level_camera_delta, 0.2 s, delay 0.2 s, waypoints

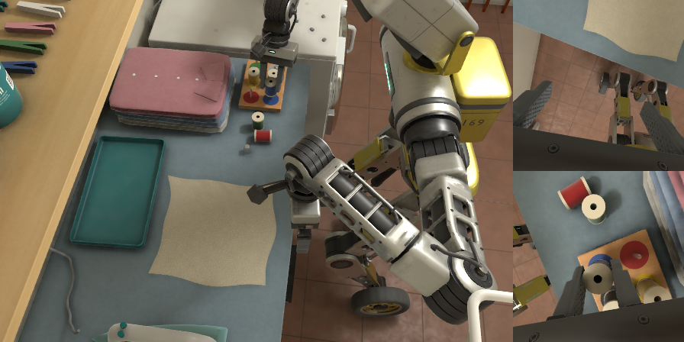R 17 1012 888, -9 94 -32, -95 1 30, 31. L 67 869 428, 0 100 0, 0 0 100, 110. Base. Camera 1089, -2 85 52, 100 2 0

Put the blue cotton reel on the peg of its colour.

R501527500500500500492 L500500500 B500500500
